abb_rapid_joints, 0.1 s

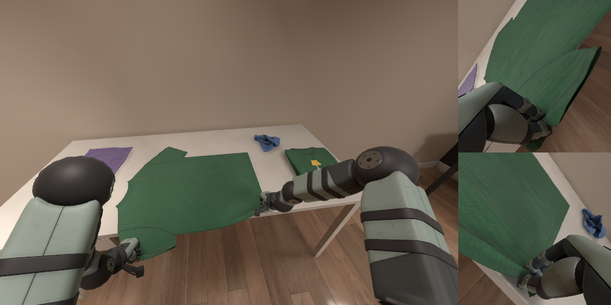R joints 117 28 22 105 18 23 -23, 544 -229 829, 0 0 -100, 100 0 0, 0, tips 13 31 105, 18 44 106, 4 43 106, -11 39 102. L joints 119 -7 -28 130 -36 42 -15, 422 267 830, -1 1 -100, -100 0 1, 0, tips 13 -32 106, 18 -44 106, 3 -44 106, -10 -39 103. Torso joints 723. Base. Head -9 37. Camera 141 -14 1470, 78 -12 -61, -15 -99 0
T_ROB_R: MoveAbsJ [117.1,27.7,22.0,104.9,18.3,23.2,-23.2], vmax, fine, tool0;
T_ROB_R: g_MoveTo 0.0;
T_ROB_R: Set_thumb [12.9,31.1,105.3];
T_ROB_R: Set_index [18.4,44.0,106.1];
T_ROB_R: Set_middle [3.6,43.4,105.5];
T_ROB_R: Set_ring [-10.6,38.7,101.9];
T_ROB_L: MoveAbsJ [119.3,-7.2,-27.6,129.7,-36.2,41.8,-15.3], vmax, fine, tool0;
T_ROB_L: g_MoveTo 0.0;
T_ROB_L: Set_thumb [13.2,-31.9,105.6];
T_ROB_L: Set_index [18.3,-44.5,106.2];
T_ROB_L: Set_middle [3.0,-44.3,105.9];
T_ROB_L: Set_ring [-10.4,-38.8,102.5];
Set_torso [723.4];
Set_base [0.0,0.0,0.0];
Set_head [-8.7,37.3];

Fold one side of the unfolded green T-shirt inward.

T_ROB_R: MoveAbsJ [118.8,29.2,20.8,110.7,18.4,27.0,-22.9], vmax, fine, tool0;
T_ROB_R: Set_thumb [18.5,72.3,79.9];
T_ROB_R: Set_index [14.6,18.3,91.5];
T_ROB_R: Set_middle [4.3,31.4,98.5];
T_ROB_R: Set_ring [-10.4,39.0,102.2];
T_ROB_L: MoveAbsJ [119.0,-4.4,-28.2,134.1,-40.1,45.1,-22.7], vmax, fine, tool0;
T_ROB_L: Set_thumb [18.9,-73.0,80.4];
T_ROB_L: Set_index [14.9,-19.6,92.8];
T_ROB_L: Set_middle [4.3,-31.5,99.0];
T_ROB_L: Set_ring [-10.4,-38.6,102.4];
Set_base [0.0,0.1,0.0];
Set_head [-8.6,37.3];
